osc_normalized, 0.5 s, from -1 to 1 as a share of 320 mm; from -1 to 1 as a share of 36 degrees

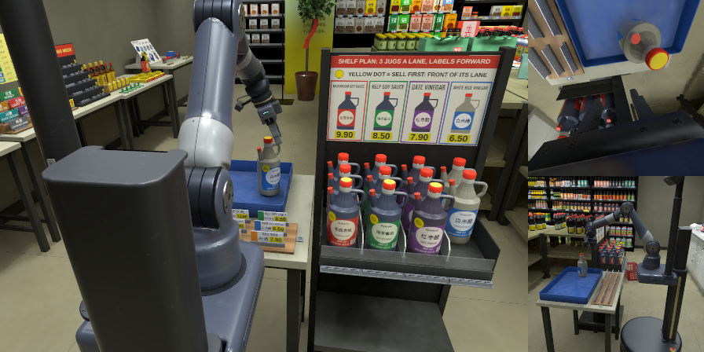R 595 -79 256, 6 -35 -94, 99 16 0, 52. Base. Camera -480 -220 642, 89 16 -44, 16 -99 -2

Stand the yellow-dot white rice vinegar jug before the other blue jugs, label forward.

[0.188, 0.165, -0.007, -0.080, -0.030, 0.642, 0.06, 0.000, 0.000, 0.000]
